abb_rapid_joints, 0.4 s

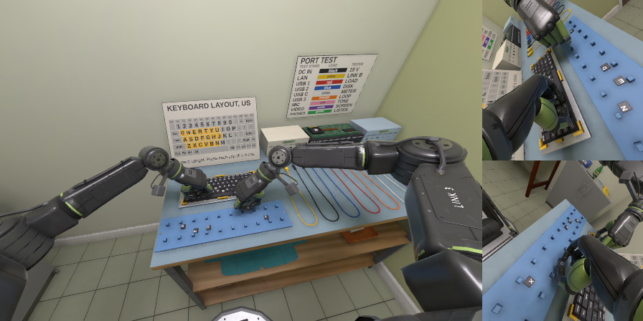R joints 93 46 -108 103 119 -48 -55, 422 -109 25, 1 0 -100, -11 99 0, 4, tips 18 33 107, 18 59 108, 6 45 63, -10 43 56, -22 42 51. L joints 71 32 -74 86 92 -67 -42, 508 63 23, 6 7 -100, -2 100 7, 9, tips 18 -30 105, 18 -65 107, 6 -44 73, -10 -41 65, -21 -39 58. Torso joints 363. Base. Camera 107 -19 516, 75 -15 -64, -20 -98 0
T_ROB_R: MoveAbsJ [93.5,46.0,-108.4,103.2,119.1,-47.8,-55.0], vmax, fine, tool0;
T_ROB_R: g_MoveTo 4.0;
T_ROB_R: Set_thumb [17.7,32.8,106.6];
T_ROB_R: Set_index [18.4,58.9,108.2];
T_ROB_R: Set_middle [6.4,44.6,63.3];
T_ROB_R: Set_ring [-10.3,42.6,55.7];
T_ROB_R: Set_little [-22.0,41.7,50.9];
T_ROB_L: MoveAbsJ [71.1,31.8,-73.7,85.7,92.0,-66.7,-42.1], vmax, fine, tool0;
T_ROB_L: g_MoveTo 9.4;
T_ROB_L: Set_thumb [17.7,-29.7,105.4];
T_ROB_L: Set_index [17.7,-64.6,107.1];
T_ROB_L: Set_middle [6.3,-43.7,73.2];
T_ROB_L: Set_ring [-9.7,-40.5,64.9];
T_ROB_L: Set_little [-21.2,-39.2,58.4];
Set_torso [363.0];
Set_base [0.0,0.0,0.0];

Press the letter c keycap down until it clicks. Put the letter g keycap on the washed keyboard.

T_ROB_R: MoveAbsJ [91.3,27.4,-105.9,79.1,124.6,-49.6,-55.8], vmax, fine, tool0;
T_ROB_R: g_MoveTo 0.3;
T_ROB_R: Set_thumb [17.9,38.2,103.6];
T_ROB_R: Set_index [19.7,52.6,104.7];
T_ROB_R: Set_middle [6.4,43.8,63.8];
T_ROB_R: Set_ring [-10.4,42.8,55.4];
T_ROB_R: Set_little [-21.5,41.7,50.9];
T_ROB_L: MoveAbsJ [66.1,46.3,-72.6,104.2,95.5,-63.8,-38.9], vmax, fine, tool0;
T_ROB_L: g_MoveTo 10.9;
T_ROB_L: Set_thumb [18.0,-28.0,106.4];
T_ROB_L: Set_index [17.6,-65.2,107.3];
T_ROB_L: Set_middle [6.5,-43.8,74.8];
T_ROB_L: Set_ring [-9.8,-40.9,65.9];
T_ROB_L: Set_little [-21.1,-39.5,59.9];
Set_base [-0.2,-0.2,0.0];
